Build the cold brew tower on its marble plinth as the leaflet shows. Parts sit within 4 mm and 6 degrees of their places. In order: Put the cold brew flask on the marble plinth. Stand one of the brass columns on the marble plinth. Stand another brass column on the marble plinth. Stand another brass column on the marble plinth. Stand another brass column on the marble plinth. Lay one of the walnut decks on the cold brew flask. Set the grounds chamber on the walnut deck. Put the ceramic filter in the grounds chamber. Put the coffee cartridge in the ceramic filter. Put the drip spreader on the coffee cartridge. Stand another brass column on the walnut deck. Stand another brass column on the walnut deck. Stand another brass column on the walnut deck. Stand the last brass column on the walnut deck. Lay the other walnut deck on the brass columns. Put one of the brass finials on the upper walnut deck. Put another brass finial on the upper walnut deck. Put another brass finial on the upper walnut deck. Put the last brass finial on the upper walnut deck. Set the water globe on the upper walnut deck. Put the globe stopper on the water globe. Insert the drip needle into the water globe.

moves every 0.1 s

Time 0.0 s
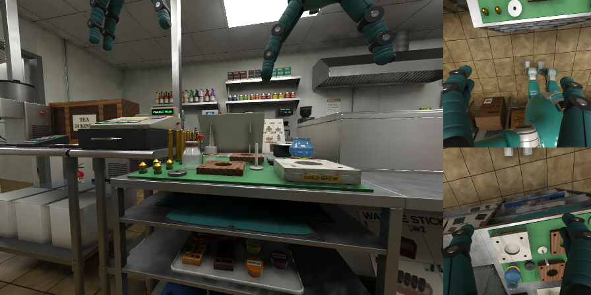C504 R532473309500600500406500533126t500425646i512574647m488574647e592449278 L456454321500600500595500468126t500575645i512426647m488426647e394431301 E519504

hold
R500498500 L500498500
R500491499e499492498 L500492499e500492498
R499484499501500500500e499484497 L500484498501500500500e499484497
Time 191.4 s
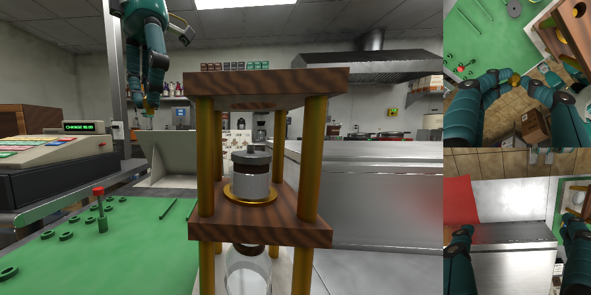C507 R582480290500600500400500508126t500425646i512574647m488574647e624449234 L471489312500600500568500427009t500512644i512486645m488486646e402447282 E505507

L548474501501494500500e544481510
L549475501500494500500e547483508
L550478501500494499500
L551481501501494499500
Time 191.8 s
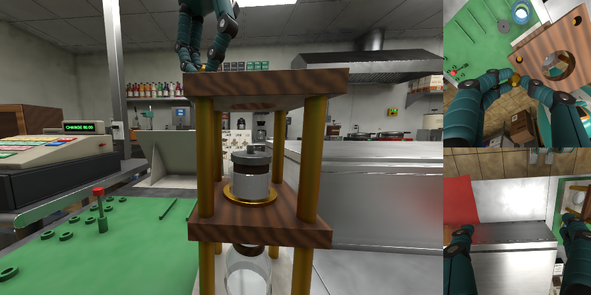C507 R582480290500600500400500508126t500425646i512574647m488574647e624449234 L493479313500600501575500434009t500512644i512486645m488486646e423440286 E505507

L551485501501494500500i500514494m500514494
L552490501500494500500t500486493i500513495m500513495
L550500501500494500500t500484492m500514494
L544509501501494500500t500482491i500516494m500516493
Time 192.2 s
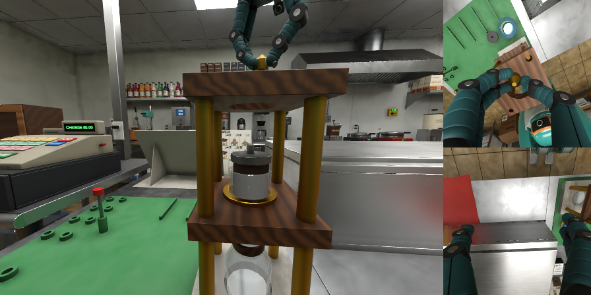C507 R582480290500600500400500508126t500425646i512574647m488574647e624449234 L515476313499600500581501441009t500512644i512486645m488486646e447437286 E505507

L529513501501496499500t500480489i500518492m500518492
L514512501501498499500t500481490i500517493m500517493
L504508501t500483492i500514494m500515494
Lt500486494i500512495m500513495
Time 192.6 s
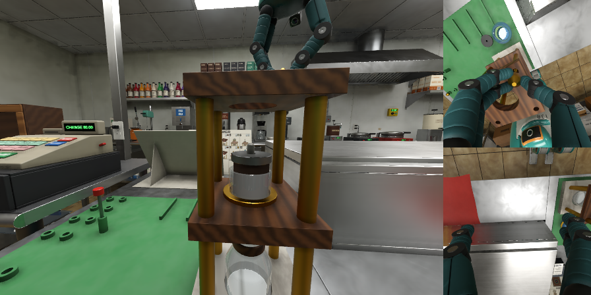C507 R582480290500600500400500508126t500425646i512574647m488574647e624449234 L521481314500600501582501443009t500512644i512486646m488487646e454440285 E505507

hold
hold
L500501500
L500504500
L500505500
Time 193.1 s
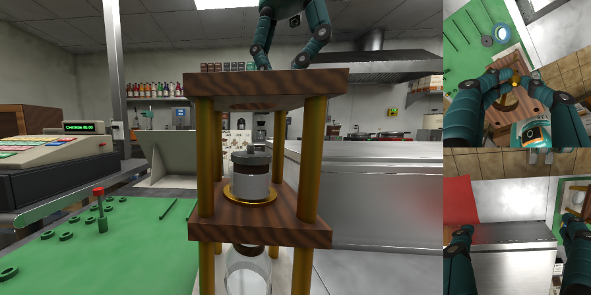C507 R582480290500600500400500508126t500425646i512574647m488574647e624449234 L521481314500600501582501443009t500513644i512486646m488487646e454440286 E505507

L500505500
L500505500
L500506500
L499506500
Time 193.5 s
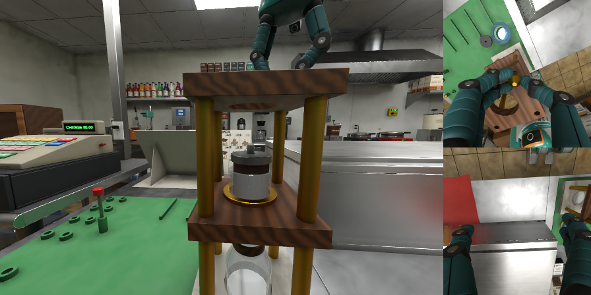C507 R582480290500600500400500508126t500425646i512574647m488574647e624449234 L521484314500600502582501443009t500513644i512486646m488487646e453441286 E505507

L499506500
L500506500
L501505500
hold
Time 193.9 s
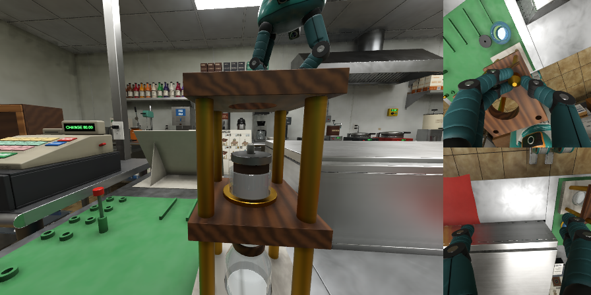C507 R582480290500600500400500508126t500425646i512574647m488574647e624449234 L521486314500600502582501443009t500513644i512486645m488487646e453442287 E505507

L500502500t500484492i500513494m500514494
Lt500482490i500515493m500516493
Lt500479489i500517492m500518492
L500500500t500478488i500518492
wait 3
Lt500482491i500515494m500516494
Lt500492497i500507498m500507498
Lt500501500i500499500m500499500
Lt500502500i500498500m500498500
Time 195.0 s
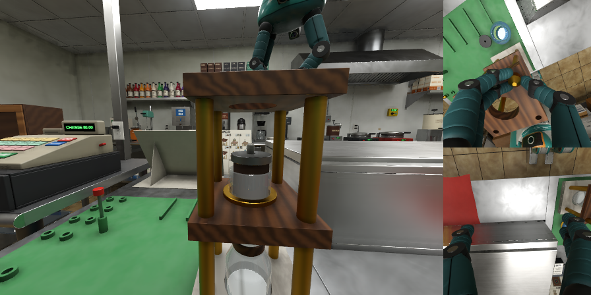C507 R582480290500600500400500508126t500425646i512574647m488574647e624449234 L521486314500600502582501443010t500513644i512486646m488486646e453442287 E505507

Lt500503500i500497500m500497500
Lt500503500i500497500m500496500
Lt500508500i500492500m500492500
Lt500508501m500490501
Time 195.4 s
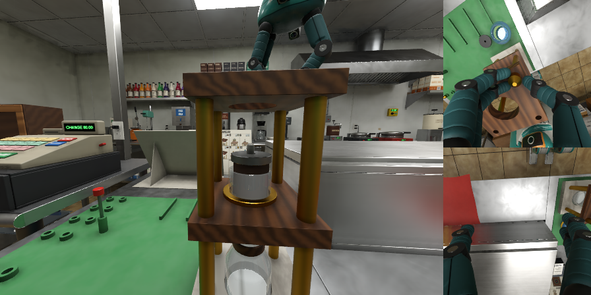C507 R582480290500600500400500508126t500425646i512574647m488574647e624449234 L521486314500600501582501443019t500518644i512481646m488482646e453442287 E505507

Lt500507501i500495501m500490501
Lm500492501
hold
L500496500
